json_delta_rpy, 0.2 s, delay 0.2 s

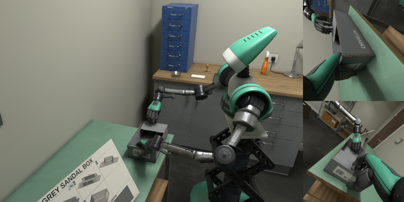R 517 -78 88, 6 26 -96, 18 95 26, 43, tips 15 13 124, 22 62 118, 4 81 125, -12 81 121, -27 83 110. L 586 220 24, 59 2 -81, 3 100 5, 5, tips 12 -45 125, 21 -64 124, 4 -67 124, -13 -68 121, -27 -68 109. Base. Camera 437 1375 926, 7 -90 -43, -100 -8 2

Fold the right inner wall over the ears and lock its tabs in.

{"right": {"position": {"x": 4.5, "y": 2.4, "z": 40.2}, "rotation": {"roll": 3.6, "pitch": -0.8, "yaw": 0.4}, "grip": 0.66, "index": {"index_x": -1.5, "index_y": 0.4, "index_z": 0.0}, "middle": {"middle_x": 0.0, "middle_y": -1.2, "middle_z": 0.4}}, "left": {"position": {"x": 4.8, "y": 6.5, "z": 3.6}, "rotation": {"roll": -0.1, "pitch": 0.5, "yaw": 0.2}, "grip": 0.00}, "base": {"forward": -0.3, "left": 0.3, "turn_left": 0.1}}
